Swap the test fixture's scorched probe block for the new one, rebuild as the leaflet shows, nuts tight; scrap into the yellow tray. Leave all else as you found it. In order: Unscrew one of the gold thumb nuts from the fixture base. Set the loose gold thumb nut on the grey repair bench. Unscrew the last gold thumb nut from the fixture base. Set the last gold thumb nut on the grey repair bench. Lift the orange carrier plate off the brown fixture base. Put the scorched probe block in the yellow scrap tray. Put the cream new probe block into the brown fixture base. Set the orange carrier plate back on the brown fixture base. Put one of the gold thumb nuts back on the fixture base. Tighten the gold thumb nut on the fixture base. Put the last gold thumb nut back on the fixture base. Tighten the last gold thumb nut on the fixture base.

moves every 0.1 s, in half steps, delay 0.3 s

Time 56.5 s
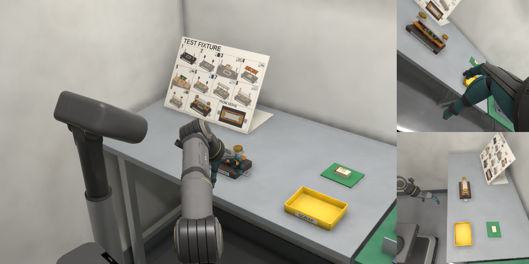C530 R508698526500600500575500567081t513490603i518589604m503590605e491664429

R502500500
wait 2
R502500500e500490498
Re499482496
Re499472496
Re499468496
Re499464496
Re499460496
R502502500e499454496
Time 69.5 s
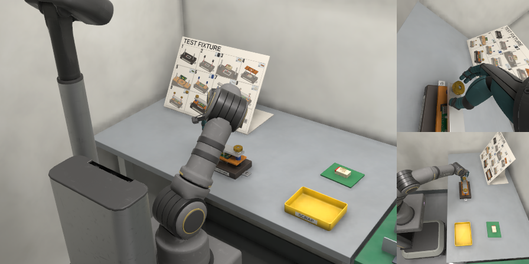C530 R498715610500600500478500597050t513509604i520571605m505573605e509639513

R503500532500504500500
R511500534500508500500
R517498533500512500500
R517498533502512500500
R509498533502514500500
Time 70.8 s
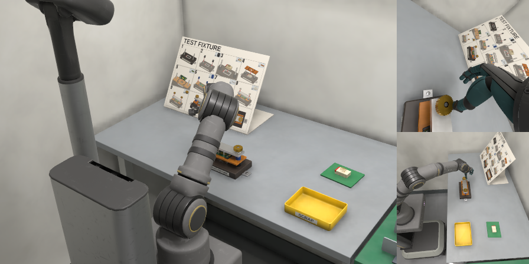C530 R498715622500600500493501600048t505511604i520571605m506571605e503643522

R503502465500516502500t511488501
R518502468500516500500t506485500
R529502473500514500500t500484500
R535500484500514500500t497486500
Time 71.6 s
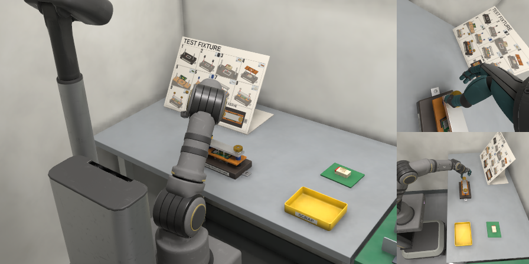C530 R497715616500600500507500600052t524506604i520571605m506571605e498637517

R510498528500514498500t494506500
R498498527500514500500t496507500
R487498523500514500500t499508500
R479498515502514500500t502508500
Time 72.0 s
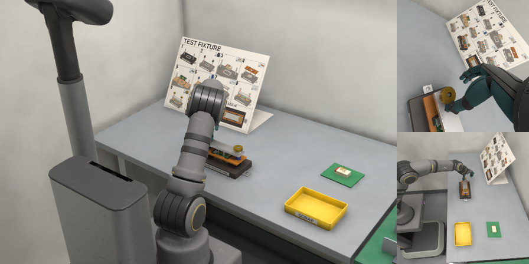C530 R502715618500600500516500599059t512499604i520571605m506571605e497638520

R473498506502514500500t506508501
R470500494500514500500t509506501
R472500484500514500500t512503501
R478500474500516500500t514497502
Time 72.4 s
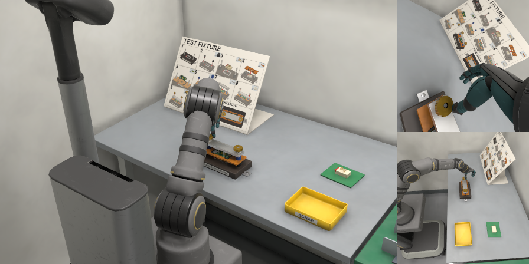C530 R501715622500600500524500597051t504507603i520571605m506571605e494639522

R489502466500516500500t514490502
R502502463500516500500t510485502
R517504464498514500500t505480501
R529504471498514500500t498479501
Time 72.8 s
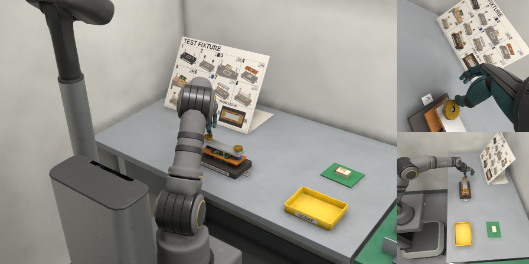C530 R498714621500600500529500596036t510522603i520571605m506571605e491638522

R537502482498514500500t494483500
R538500496500514500500t491490500e511502502
R536500507500514500500t491497500
R526500517500514500500t492502500
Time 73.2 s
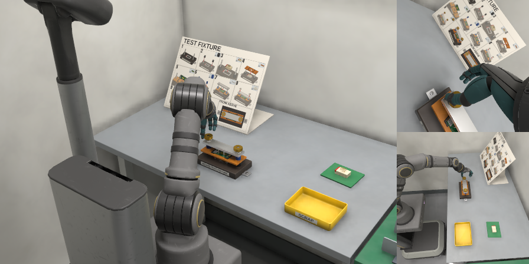C530 R498714616500600500537500593050t525508604i520571605m506571605e488635519

R519500522500514500500t493505500
R508498527500514500500t495508500
R496498528502514500500t498509500
R484498522502514500500t502510500
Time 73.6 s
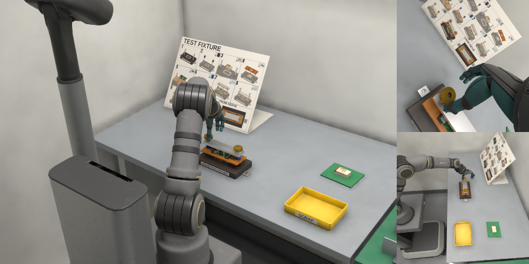C530 R504715616500600500544500590061t515497604i520571605m506571605e489636519

R475498516502514500500t505509501
R470500504500514500500t508507501
R468500493500514500500t511503501
R471502482500516500500t514498501
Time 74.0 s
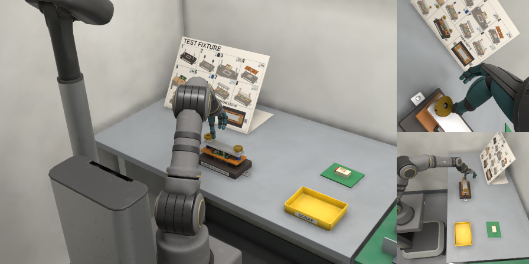C530 R505714620500600500551500586054t505504603i520571605m506571605e488639523

R480502472500516500500t513492502
R490504465500516500500t510486502
R502504463498514500500t505481502
R509504467498510500500t498478501
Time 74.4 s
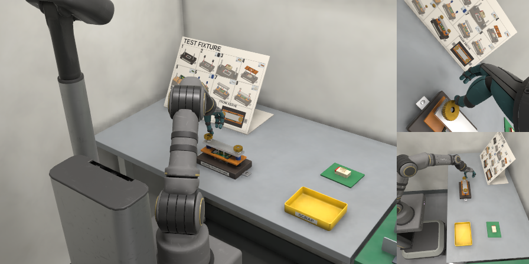C530 R501714620500600500557500582037t510522603i520571605m506571605e485638523

Rt496480500
Rt493487499
Rt494494499
R502500498500500500500t492504500
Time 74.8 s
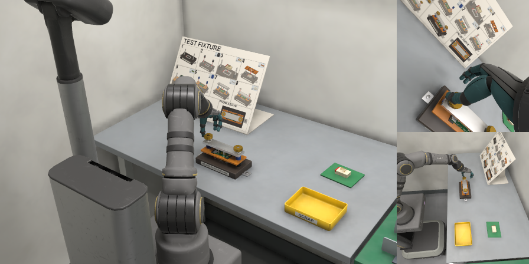C530 R500714616500600500564500577048t525510604i520571605m506571605e483636521

Rt493508501
Rt495509501
R506498499t498508500
R516500497t498508500
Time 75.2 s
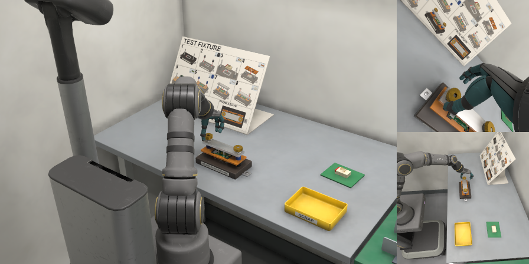C530 R501714614500600500564500577060t517499604i520571605m506571605e483636520

R524500497t498508500
R531498502t498509500
R533498511500502500500t499510500
R527498521t500511500
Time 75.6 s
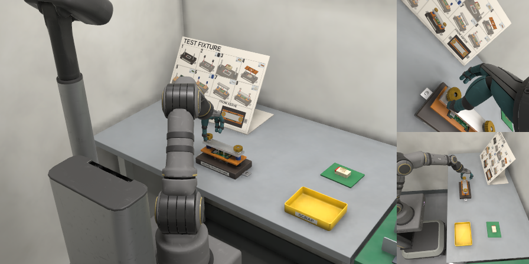C530 R501714614500600500564500577055t513503604i520571605m506571605e483636520

R516500527
R502498530t503508500
R492500528500502500500t503502500
R482498522t504499501
